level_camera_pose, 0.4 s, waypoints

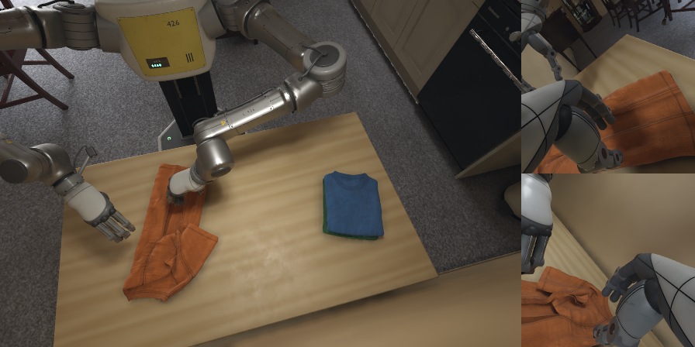R -367 724 213, 22 95 -20, 69 -30 -66, 43, tips 14 21 134, 25 81 135, 7 81 135, -11 82 131. L -214 784 327, 1 100 1, 98 -1 18, 39, tips 14 -23 134, 25 -78 135, 7 -79 135, -11 -78 132. Base. Camera 871, 0 89 45, 100 0 0
R408681303522595480569470434043t500500500i500500500m500500500r500500500 L446696332501600501598499518039t500500500i500500500m500500500r500500500 B500500500

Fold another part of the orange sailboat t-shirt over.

R393681321511599489534486407043i500499500m500499500r500499500 L457698306498600499588502547039
